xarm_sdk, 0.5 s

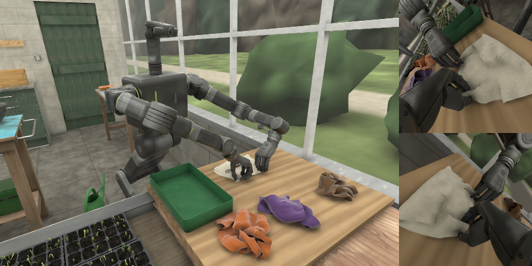R 438 103 787, -1 0 -100, 27 96 0, 24, tips 15 26 125, 21 64 126, 4 65 125, -12 57 122, -28 62 110. L 474 241 788, 0 0 -100, 13 99 0, 13, tips 15 -33 125, 21 -61 127, 4 -60 126, -13 -55 122, -28 -62 109. Base. Camera 983 -700 1379, -66 66 -36, 72 69 -4
right.set_servo_cartesian([438.3, 102.8, 787.0, 180.0, -0.3, 164.4])
right.set_gripper_position(209)
right.move_thumb(14.7, 25.6, 124.6)
right.move_index(21.1, 63.8, 125.7)
right.move_middle(4.0, 64.6, 124.9)
right.move_ring(-12.4, 57.0, 121.9)
right.move_little(-27.9, 62.2, 109.5)
left.set_servo_cartesian([473.9, 241.2, 787.7, -179.8, 0.1, 172.3])
left.set_gripper_position(117)
left.move_thumb(15.1, -32.5, 124.8)
left.move_index(21.4, -61.0, 126.6)
left.move_middle(4.1, -60.4, 125.5)
left.move_ring(-12.7, -55.3, 122.1)
left.move_little(-28.0, -61.7, 109.5)
base.move(0.0, 0.0, 0.0)

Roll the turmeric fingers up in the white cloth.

right.set_servo_cartesian([439.9, 108.5, 783.2, 180.1, -0.4, 164.5])
right.set_gripper_position(21)
right.move_thumb(14.7, 36.6, 124.7)
right.move_index(21.2, 51.0, 126.2)
right.move_middle(4.0, 54.4, 125.6)
right.move_ring(-12.5, 47.2, 122.1)
right.move_little(-27.1, 50.5, 109.6)
left.set_servo_cartesian([472.5, 236.9, 784.0, -180.1, -0.3, 172.3])
left.set_gripper_position(0)
left.move_thumb(15.0, -44.3, 125.0)
left.move_index(21.4, -59.0, 125.6)
left.move_middle(4.0, -49.4, 125.8)
left.move_ring(-12.7, -46.5, 121.4)
left.move_little(-27.9, -49.9, 109.5)
